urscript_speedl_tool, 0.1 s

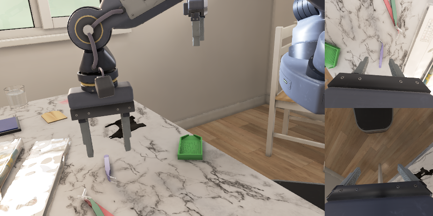R 111 114 911, 0 100 0, -24 0 -97, 110. L -120 253 476, 0 100 0, -97 0 -24, 60. Camera 300, -2 35 94, 100 6 0

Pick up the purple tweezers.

speedl(in_tool([0.000, 0.000, 0.000, 0.00, 0.00, 0.00]), a=5) # right
rq_move(0) # right
speedl(in_tool([-0.014, 0.015, 0.081, 0.00, 0.00, 0.00]), a=5) # left
rq_move(194) # left
